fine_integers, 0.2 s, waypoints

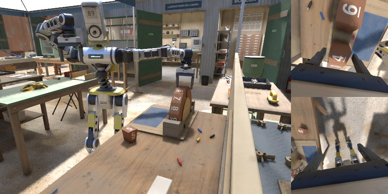R 427 9 409, 0 0 -100, 0 -100 0, 110. L 194 641 216, 8 -2 -100, -24 -97 0, 82. Base. Camera 1370 623 507, -94 -19 -30, -20 98 -1
42724,853,40890,31414,3,-2,11000,19446,64098,21637,31032,-3775,1286,8178,0,0,0

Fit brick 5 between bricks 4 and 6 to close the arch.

42766,840,40894,31415,5,0,11000,23172,60764,27637,31120,-3792,1256,8178,58,0,-1
